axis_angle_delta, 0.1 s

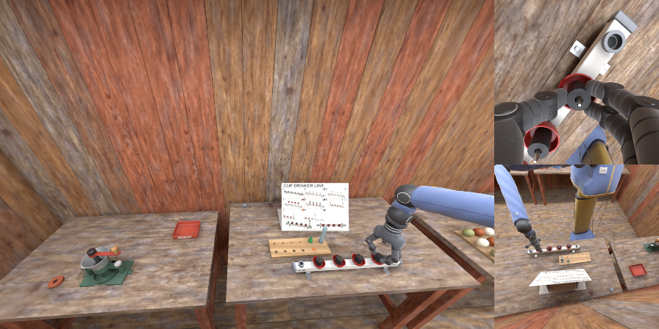R 464 -768 97, -5 -3 -100, -93 -37 6, 20, tips 0 -22 176, 15 20 178, -15 20 178. Base. Camera 142 -32 884, 85 -20 -50, -23 -97 -1

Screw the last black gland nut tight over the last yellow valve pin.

position: 0.0 -0.2 0.1; rotation: 0.00 0.00 -1.00 24.7; gripper: 0.5; thumb: 0.0 1.4 -0.5; index: 0.0 -1.0 -0.3; middle: 0.0 -1.0 -0.3
base: 0.0 0.0 0.0
